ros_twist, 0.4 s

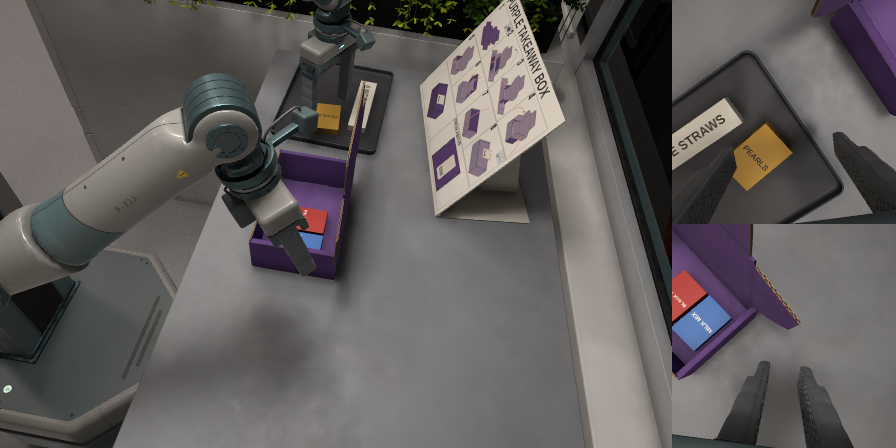R 646 -130 981, 31 6 -95, 61 -78 15, 30. L 615 313 889, 0 -1 -100, -48 -88 0, 103. Base. Camera 721 -516 1565, -4 61 -79, 99 16 7

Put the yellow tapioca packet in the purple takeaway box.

right_twist: {linear: {x: 0.000, y: 0.000, z: 0.000}, angular: {x: 0.00, y: 0.00, z: 0.00}}
right_gripper: {position: 0.030}
left_twist: {linear: {x: -0.002, y: 0.092, z: -0.025}, angular: {x: -0.01, y: 0.01, z: 1.12}}
left_gripper: {position: 0.103}
cmd_vel: {linear: {x: 0.000, y: 0.000}, angular: {z: 0.000}}
